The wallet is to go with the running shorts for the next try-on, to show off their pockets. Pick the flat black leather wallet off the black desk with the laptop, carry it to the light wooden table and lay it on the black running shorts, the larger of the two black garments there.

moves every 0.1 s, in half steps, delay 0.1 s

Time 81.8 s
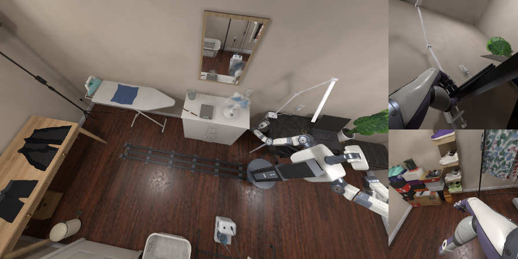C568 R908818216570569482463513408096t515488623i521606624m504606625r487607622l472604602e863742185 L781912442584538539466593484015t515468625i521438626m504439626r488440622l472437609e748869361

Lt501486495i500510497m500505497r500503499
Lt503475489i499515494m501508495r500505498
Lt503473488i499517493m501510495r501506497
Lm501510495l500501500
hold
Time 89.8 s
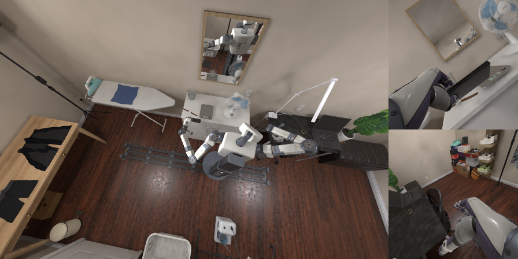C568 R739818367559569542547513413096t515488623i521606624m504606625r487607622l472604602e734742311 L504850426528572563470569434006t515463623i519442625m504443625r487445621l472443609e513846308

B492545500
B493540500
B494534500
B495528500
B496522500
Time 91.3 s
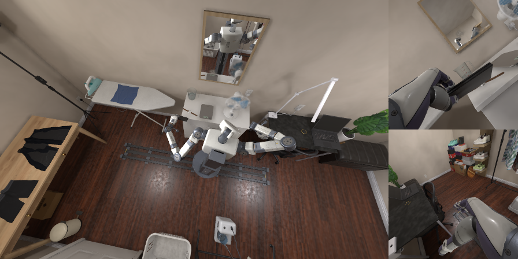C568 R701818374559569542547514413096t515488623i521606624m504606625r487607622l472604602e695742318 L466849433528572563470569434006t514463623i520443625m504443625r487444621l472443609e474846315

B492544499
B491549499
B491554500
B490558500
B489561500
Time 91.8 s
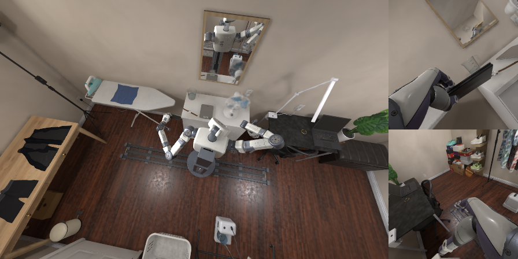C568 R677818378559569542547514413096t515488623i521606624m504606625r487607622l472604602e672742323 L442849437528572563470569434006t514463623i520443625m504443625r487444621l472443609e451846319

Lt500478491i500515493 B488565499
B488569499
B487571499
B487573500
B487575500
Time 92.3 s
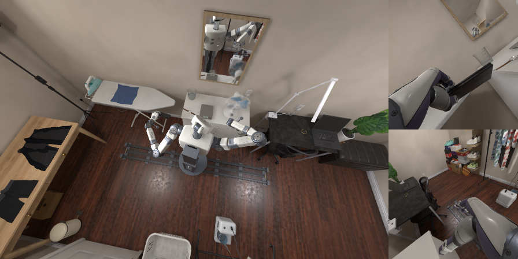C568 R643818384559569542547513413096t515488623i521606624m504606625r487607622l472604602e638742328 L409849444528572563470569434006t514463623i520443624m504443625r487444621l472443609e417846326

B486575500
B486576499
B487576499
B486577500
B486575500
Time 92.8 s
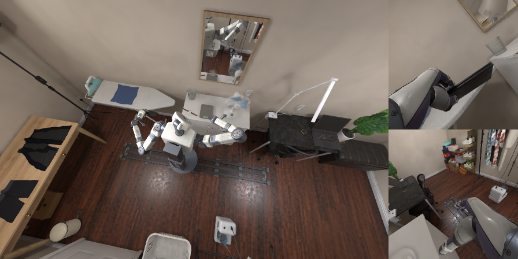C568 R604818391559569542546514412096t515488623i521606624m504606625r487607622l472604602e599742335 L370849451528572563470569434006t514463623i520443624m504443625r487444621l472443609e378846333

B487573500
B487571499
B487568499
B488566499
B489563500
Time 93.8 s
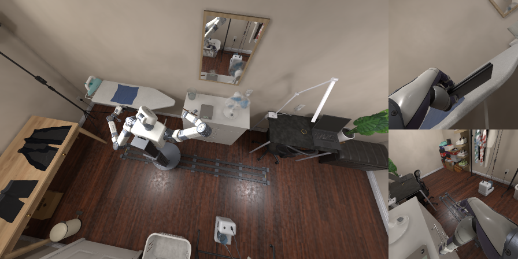C568 R537818403559569542546513412096t515488623i521606624m504606625r487607622l472604602e531742348 L302849464528572563470569434006t514463623i520443624m504443625r487444621l472443609e310846346

B494534500
B495528500
B496522499
B497516499
B498510500
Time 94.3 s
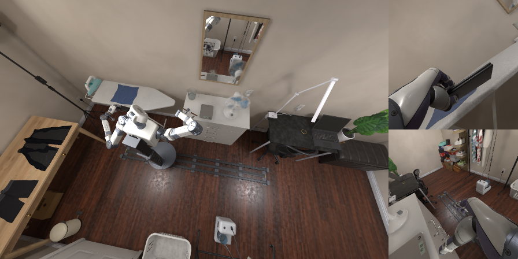C568 R520818406559569542546513412096t515488623i521606624m504606625r487607622l472604602e515742350 L285850467528572563470569434006t514463623i520443624m504443625r487444621l472443609e294846349

hold
B499505506
Lt501478492r501505498 B498511514
B497521525
B495530535
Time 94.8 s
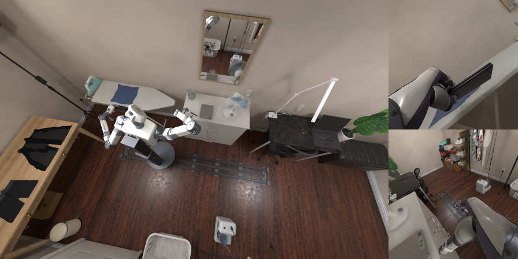C568 R516818409558569543548514413096t515488623i521606624m504606625r487607622l472604602e510742353 L280849465527572564471569434006t514463623i520443624m504443625r487444621l472443609e289846348

B494539545
B494547553
B496553559
B498559566
B500564571
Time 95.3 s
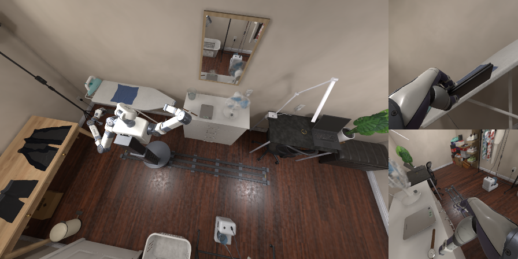C568 R485818433551569552561514422096t515488623i521606624m504606625r487607622l472604602e489742378 L243849450516572567482569430006t515464624i520443624m504443625r488445621l472443609e272846336

B503569576
B507572578
B511573580
B516571579
Lt501478490i500514494m500506497 B519569578
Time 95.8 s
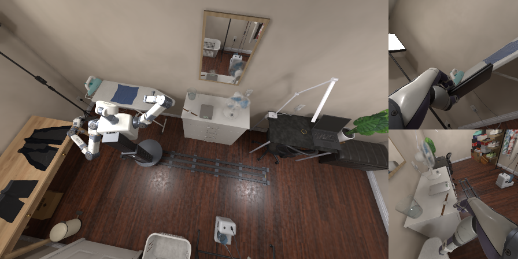C568 R426818470535569563580513441096t515488623i521606624m504606625r487607622l472604602e445742418 L188849421498572569502569428006t515464624i520443624m504443625r488445621l472443609e248846319

B522564574
B524559571
B525553566
B525547560
B523539552
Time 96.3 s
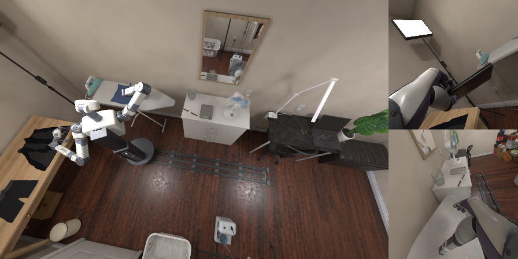C568 R362818498517569570593513464096t515488623i521606624m504606625r487607622l472604602e394742453 L145850389480572566521569431006t515463623i521443624m504443625r488445621l472443609e230846305

B520531543
B517523534
B513517525
B507510514
hold
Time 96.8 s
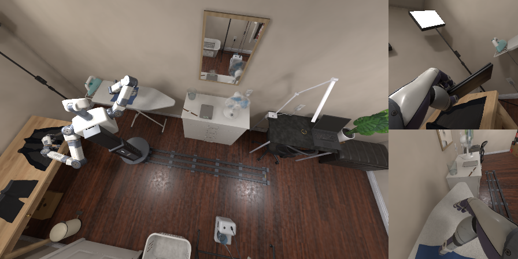C568 R325818510507569572597513478096t515488623i521606624m504606625r487607622l472604602e364742470 L127850370470572562531569435006t515463623i521443624m504443625r488445621l472443609e223846300

hold
hold
hold
hold
hold
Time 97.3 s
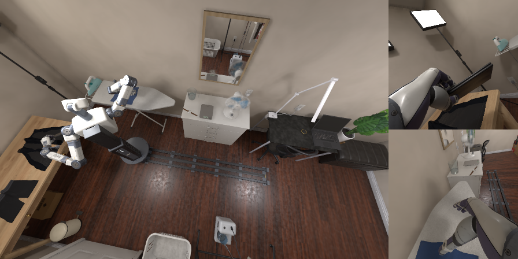C568 R324818510506569572597514479096t515488623i521606624m504606625r487607622l472604602e362742470 L127849369469572562531569435006t515463623i521443624m504443625r488445621l472443609e222846300

hold
hold
hold
hold
hold
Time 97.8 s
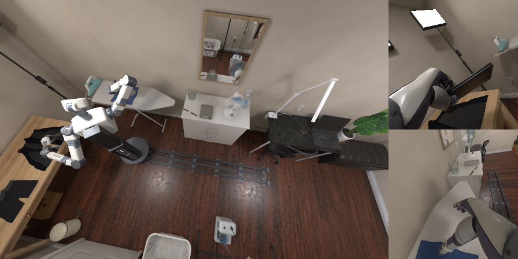C568 R323818510506569572597514479096t515488623i521606624m504606625r487607622l472604602e362742471 L126849369469572562531569435006t515463623i521443624m504443625r488445621l472443609e222846300

L470512509499490498500
L438526519499478498500
L407540530499468498500
L395546534498464497500
L390546534498462497500e421490498
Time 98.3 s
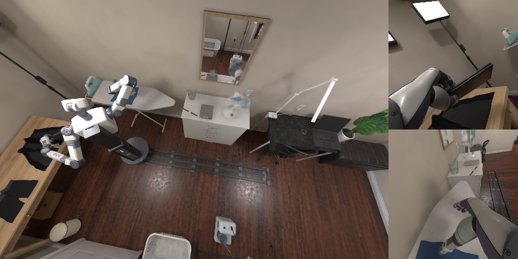C568 R323818510506569572597514479096t515488623i521606624m504606625r487607622l472604602e362742471 L117853372463573558539569438006t515463623i521443624m504443625r488445621l472443609e217848301

L389546533496462498500e409472492
L401542529497464499500
L412536527497470499500e424490513
L416534526499472498500
L406538529499468498500
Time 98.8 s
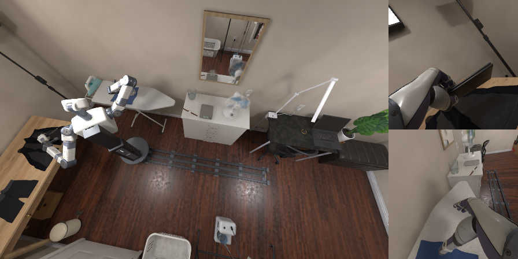C568 R323818510506569572597513479096t515488623i521606624m504606625r487607622l472604602e362742470 L092864379451575544556566450006t515463623i521443624m504443625r488445621l472443609e197843300

L398546532499464498500
L401558532498464497500
L416570529498470497500
L444582521
L472580509498492501500
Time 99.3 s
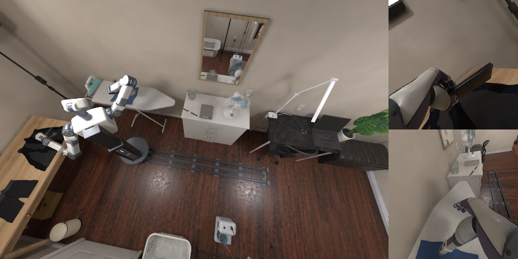C568 R323818510506569572597513479096t515488623i521606624m504606625r487607622l472604602e362742470 L070876385443577530568564466006t515463623i521443624m504443625r488445621l472443609e188864329

L499566498
L511546495
L511522495
hold
L500500500
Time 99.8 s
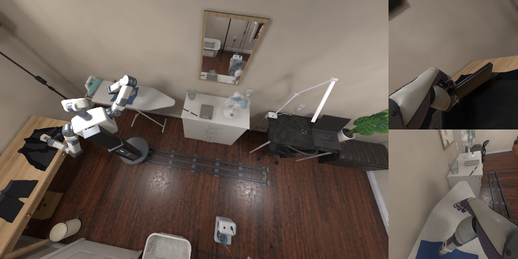C568 R323818510506569572597513479096t515488623i521606624m504606625r487607622l472604602e362742470 L067889385442576527569564467006t515463623i521443624m504443625r488445621l472443609e187866332

hold
Lt501480492i499513494m501505497
L498500501t500491497i500506498m500502499r500502499
L492500503t500501500i500499500m500499500r500499500
L492500503499500498500t500503500i500498500m500497500r500497500l500497500
L495498503498500497500t500504500i500495500m500495500r500495500l500495500
L509500496498500494500t500513500i500486500m500487500r500489500l500487500
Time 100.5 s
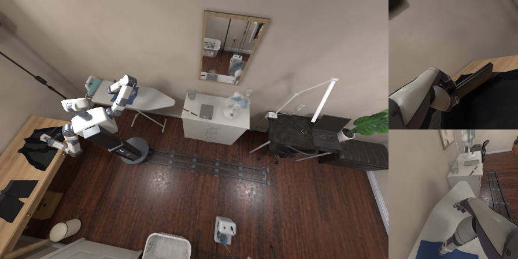C568 R323818510506569572597513479096t515488623i521606624m504606625r487607622l472604602e362742470 L066889386442577527569564467010t515466624i521441625m504441625r488443621l472443609e186865333

L524498489497500492500t500528500i500475501m500481501r500476501l501477501
L541496479496500491500t500539498i500472501m500476501r500470501l498471499
L555492474495500489500t500532498i500480500l498476498
L558482472t501521497m500485500r500486499l500487497
L557470473t501500501
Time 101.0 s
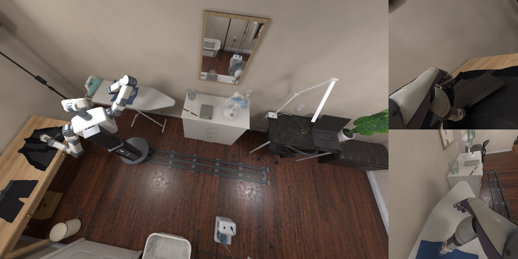C568 R323818510506569572597513479096t515488623i521606624m504606625r487607622l472604602e362742470 L073889383447581525573559466075t516503623i521411626m504416626r488413622l471411609e192867331

L551450475t501492502i500499500l502498499
L547434477t499489502r500499500
L541422482
L535418483
L525428487l500501501
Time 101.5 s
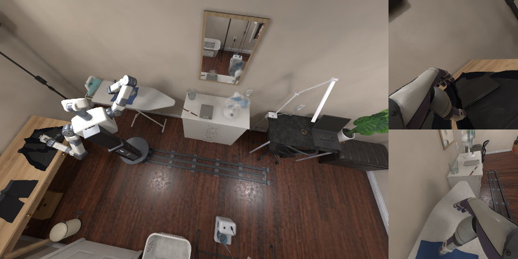C568 R323818510506569572597513479096t515488623i521606624m504606625r487607622l472604602e362742470 L085877377448582525574558465077t516499624i521408625m504408625r487407621l472406607e202867326

L516442491
L509466496l500501500
hold
hold
hold
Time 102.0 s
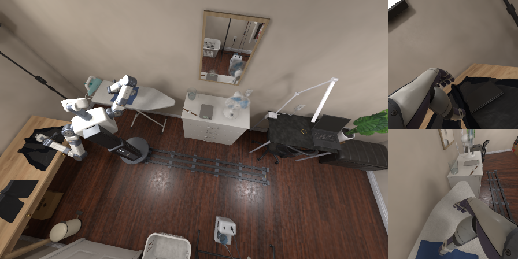C568 R323818510506569572597513479096t515488623i521606624m504606625r487607622l472604602e362742470 L089865375448582524574557465076t515499624i521408625m504408625r487407621l473409609e203866323

hold
hold
hold
L500498500
hold
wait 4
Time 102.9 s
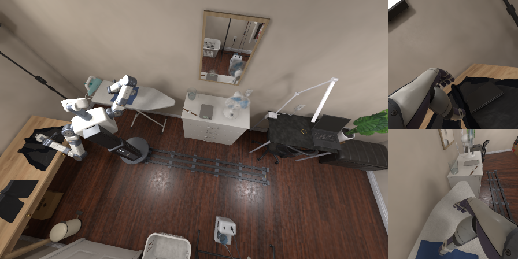C568 R323818510506569572597513479096t515488623i521606624m504606625r487607622l472604602e362742470 L089865375448582525574558465076t515499624i521408625m504408625r487407621l473410609e203866323

hold
hold
hold
hold
hold
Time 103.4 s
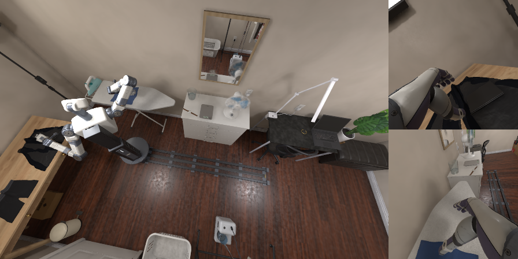C568 R323818510506569572597513479096t515488623i521606624m504606625r487607622l472604602e362742470 L089865375448582525574558465076t515499624i521408625m504408625r487407621l473410609e203866323

done
